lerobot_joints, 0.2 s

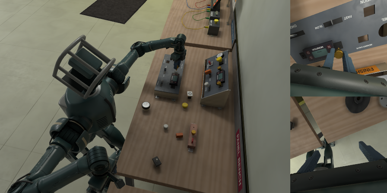R joints 153 70 -117 110 -59 114 -138, 328 -348 244, 1 0 -100, 0 -100 0, 110. L joints 137 95 -112 90 -94 115 155, 320 584 120, 0 1 -100, 34 94 0, 23. Torso joints 302. Base. Camera 595 -599 1107, -27 62 -73, 92 40 0
{"right_j1.pos": 152.9, "right_j2.pos": 70.2, "right_j3.pos": -116.7, "right_j4.pos": 110.3, "right_j5.pos": -59.4, "right_j6.pos": 113.7, "right_j7.pos": -138.4, "right_grip.pos": 100, "left_j1.pos": 137.1, "left_j2.pos": 94.9, "left_j3.pos": -112.5, "left_j4.pos": 90.1, "left_j5.pos": -94.3, "left_j6.pos": 114.6, "left_j7.pos": 155.2, "left_grip.pos": 21, "t1.pos": 301.6, "forward.pos": 0.0, "left.pos": 0.0, "turn_left.pos": 0.0}

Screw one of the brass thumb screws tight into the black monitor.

{"right_j1.pos": 152.9, "right_j2.pos": 70.2, "right_j3.pos": -116.7, "right_j4.pos": 110.3, "right_j5.pos": -59.4, "right_j6.pos": 113.7, "right_j7.pos": -138.4, "right_grip.pos": 100, "left_j1.pos": 136.5, "left_j2.pos": 95.7, "left_j3.pos": -112.6, "left_j4.pos": 90.1, "left_j5.pos": -94.8, "left_j6.pos": 113.8, "left_j7.pos": 155.7, "left_grip.pos": 0, "t1.pos": 301.6, "forward.pos": 0.0, "left.pos": 0.0, "turn_left.pos": 0.0}
